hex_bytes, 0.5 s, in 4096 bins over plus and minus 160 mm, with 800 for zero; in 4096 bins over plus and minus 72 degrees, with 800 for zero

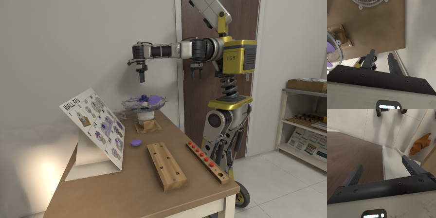R 270 143 1357, 0 100 0, -68 0 -74, 110. L -165 123 1210, 1 100 0, 16 0 99, 38. Base. Camera 371, -2 28 96, 100 6 0

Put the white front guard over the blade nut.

8008008008008008000008B77338FE7FB7FE5ADA7F800800800
